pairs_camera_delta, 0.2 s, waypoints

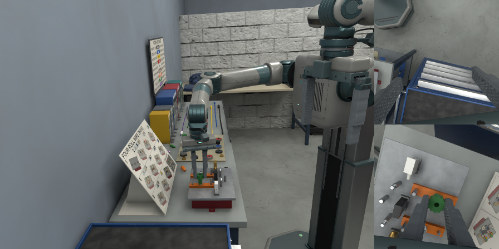R 52 204 1105, 5 94 33, -99 9 -9, 28. L 328 9 640, 6 94 33, 30 30 -90, 128. Base. Camera 684, -5 -94 -33

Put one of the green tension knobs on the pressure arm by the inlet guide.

R: position x=+0 y=+1 z=+1 rotation rx=+1.9 ry=+31.6 rz=+10.9 grip=-28 | L: position x=+0 y=+0 z=+0 rotation rx=-0.1 ry=+0.0 rz=+0.0 | base forward=+0 left=+0 turn_left=+0.0
